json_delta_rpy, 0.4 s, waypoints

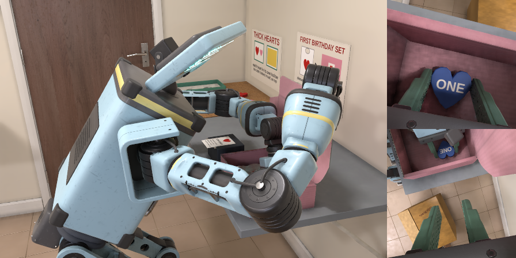R 453 -314 245, 6 27 -96, 100 -4 5, 30. L 470 -173 31, 0 -38 -93, -100 1 -1, 55. Base. Camera -28 -1101 672, 21 90 -37, 97 -24 -4

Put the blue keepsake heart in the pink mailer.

{"right": {"position": {"x": -0.1, "y": -0.1, "z": 0.3}}, "left": {"position": {"x": 0.1, "y": 0.3, "z": -9.6}, "rotation": {"roll": 0.0, "pitch": 0.0, "yaw": 0.1}, "grip": 0.47}, "base": {"forward": 0.1, "left": 0.1, "turn_left": 0.0}}
